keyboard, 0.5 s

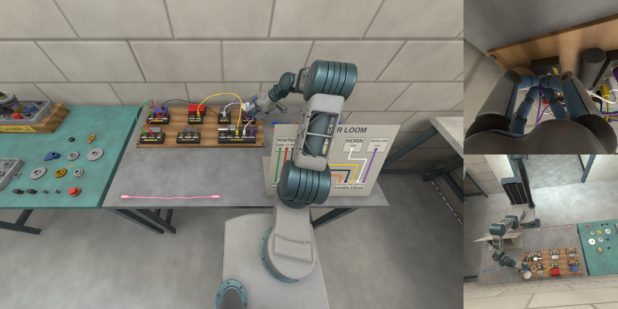R 104 621 682, -50 82 26, -80 -33 -51, 16, tips 0 -15 156, 12 0 155, 0 20 157, -18 0 158. Base. Head 2 56. Camera 1536, 0 83 56, 100 0 0

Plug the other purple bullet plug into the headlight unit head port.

> d1 r3 x15
